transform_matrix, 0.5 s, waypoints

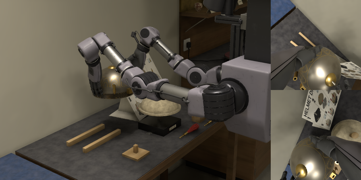R 734 -9 1107, 24 88 -40, 22 -46 -86, 43, tips 69 88 86, 30 140 101, 5 153 103, -20 142 101, -44 119 89. L 741 88 1110, 6 -92 -38, -31 -38 87, 43, tips 69 -88 86, 30 -139 102, 5 -152 104, -20 -142 101, -44 -119 89. Base. Camera -623 1261 1674, 66 -67 -34, -72 -70 -3
right matrix: 0.945 0.219 0.244 0.734 -0.121 -0.456 0.882 -0.009 0.305 -0.862 -0.404 1.107; gripper: 0.043; thumb: 0.069 0.088 0.086; index: 0.030 0.140 0.101; middle: 0.005 0.153 0.103; ring: -0.020 0.142 0.101; little: -0.044 0.119 0.089
left matrix: 0.949 -0.308 0.064 0.741 -0.062 -0.383 -0.922 0.088 0.308 0.871 -0.383 1.110; gripper: 0.043; thumb: 0.069 -0.088 0.086; index: 0.030 -0.139 0.102; middle: 0.005 -0.152 0.104; ring: -0.020 -0.142 0.101; little: -0.044 -0.119 0.089
base: 0.000 0.000 0.000

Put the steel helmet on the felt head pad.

right matrix: 0.941 0.246 0.231 0.736 -0.134 -0.356 0.925 0.014 0.310 -0.901 -0.302 1.113; gripper: 0.028; middle: 0.005 0.120 0.127; ring: -0.017 0.112 0.120; little: -0.043 0.120 0.089
left matrix: 0.949 -0.313 0.038 0.740 -0.053 -0.276 -0.960 0.063 0.311 0.909 -0.279 1.113; gripper: 0.027; index: 0.030 -0.140 0.100; middle: 0.005 -0.120 0.127; ring: -0.017 -0.116 0.119; little: -0.043 -0.120 0.088
base: -0.014 -0.011 -0.031
